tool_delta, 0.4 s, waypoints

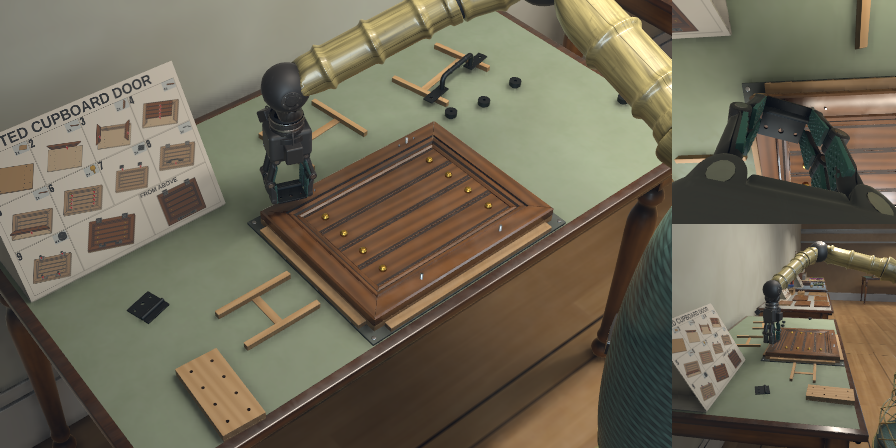R -80 1275 1390, 0 100 0, 95 0 33, 56. Base. Camera 1361, 1 70 71, 100 -1 0

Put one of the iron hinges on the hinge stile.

R528536502499500462488 B500500500
